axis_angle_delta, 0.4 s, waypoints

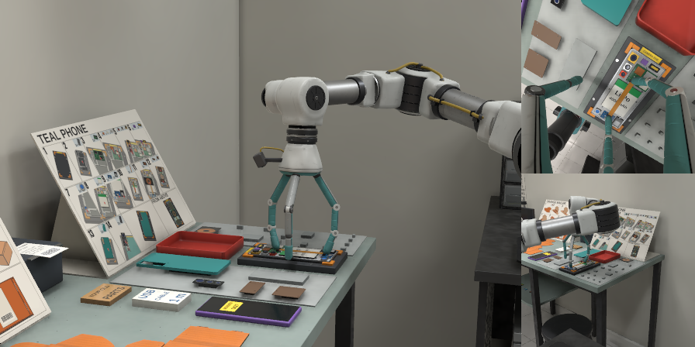R 543 -113 35, 0 12 -99, 1 -99 -12, 107, tips 0 -63 200, 50 30 200, -50 30 201. Base. Camera 153 1343 476, 30 -94 -19, -95 -30 0

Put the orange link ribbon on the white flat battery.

position: 3.4 -2.3 0.8; rotation: -0.07 0.09 -0.99 13.0; gripper: 10.1; thumb: 0.0 1.3 0.0; index: 0.2 0.0 -0.1; middle: -0.3 0.1 -0.1
base: 0.0 0.0 0.0
